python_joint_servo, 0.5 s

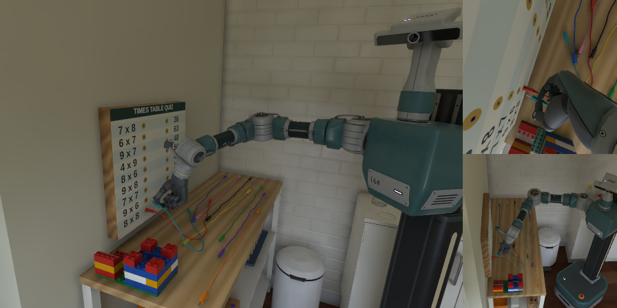R joints 88 49 -98 79 -109 67 -3, 693 -286 106, 72 28 -63, -38 -60 -70, 0, tips 18 35 106, 19 55 108, 7 44 65, -10 42 58, -21 41 53. Torso joints 590. Base. Camera 667 543 511, -25 -93 -26, -97 24 5
arm.servo_j([1.530, 0.849, -1.719, 1.383, -1.894, 1.166, -0.054])
arm.gripper.move(0.000)
arm.move_thumb(0.018, 0.035, 0.106)
arm.move_index(0.019, 0.055, 0.108)
arm.move_middle(0.007, 0.044, 0.065)
arm.move_ring(-0.010, 0.042, 0.058)
arm.move_little(-0.021, 0.041, 0.053)
torso.move(0.590)
base.move(0.000, 0.000, 0.000)

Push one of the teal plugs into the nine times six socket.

arm.servo_j([1.525, 0.842, -1.716, 1.365, -1.892, 1.160, -0.053])
arm.move_thumb(0.018, 0.038, 0.105)
arm.move_index(0.020, 0.052, 0.106)
arm.move_ring(-0.010, 0.042, 0.059)
